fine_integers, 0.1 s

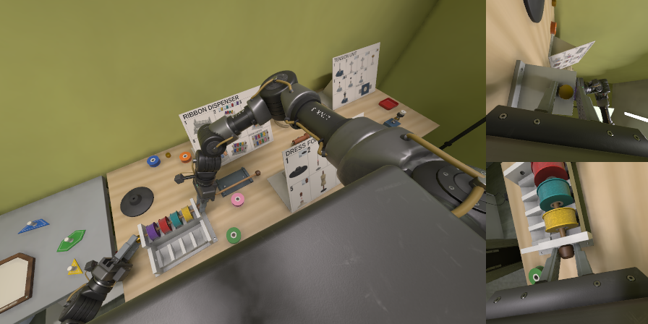R 397 13 94, -26 39 -89, 97 6 -26, 26. L 379 253 89, 58 -81 4, -7 0 100, 34. Base. Camera 114 -31 738, 51 -25 -83, -44 -90 0
39665,1257,9428,-18813,-18892,-1294,2566,37882,25332,8905,14932,4297,5431,3394,0,0,0

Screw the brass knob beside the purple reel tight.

39662,1247,9450,-18804,-18889,-1305,1201,37860,25396,8905,15949,8299,1444,3394,4,7,-2
